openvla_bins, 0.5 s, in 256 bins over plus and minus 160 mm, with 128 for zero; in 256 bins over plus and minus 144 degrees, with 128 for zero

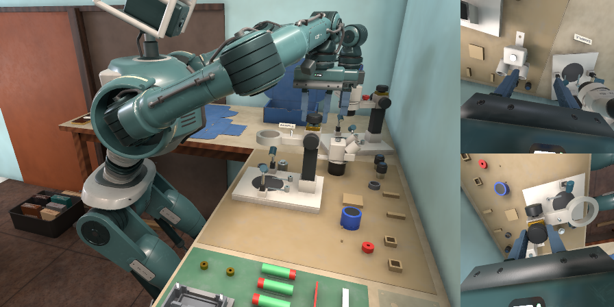R 209 -91 789, 1 91 41, -95 -12 29, 38. L 348 -141 983, 1 91 41, 26 -40 88, 71. Base. Camera 472, -1 -91 -41

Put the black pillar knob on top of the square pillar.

128 127 128 128 169 146 65 128 128 128 128 128 128 164 128 128 128
